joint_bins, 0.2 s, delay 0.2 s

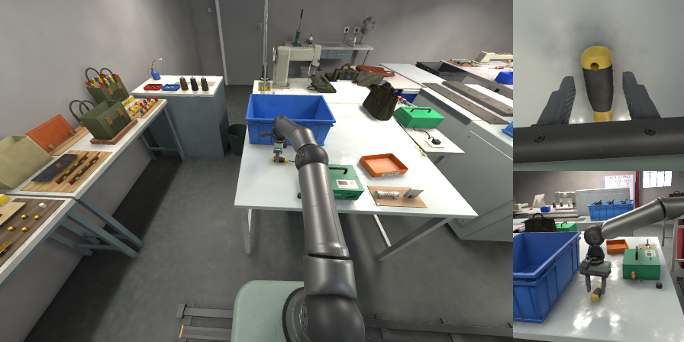R joints 4 70 24 41 -25 70 -70, 769 48 41, 5 -1 -100, 99 -13 5, 50. Torso joints 451. Base. Camera 13 152 704, 69 2 -72, 2 -100 0

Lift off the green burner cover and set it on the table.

139 103 138 170 125 118 134 69 127 128 128 128
